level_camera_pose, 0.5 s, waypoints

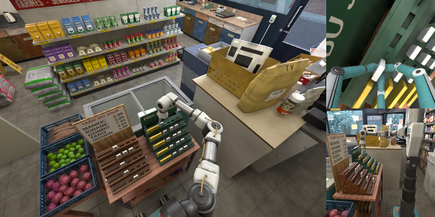R -13 958 640, -5 100 6, 51 8 -85, 10, tips 0 -13 200, 8 6 200, -8 6 201. Base. Camera 1186, 0 76 65, 100 0 0
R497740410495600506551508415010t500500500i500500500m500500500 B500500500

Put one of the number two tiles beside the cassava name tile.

R497741410495600506551508415008i500499499m500499499
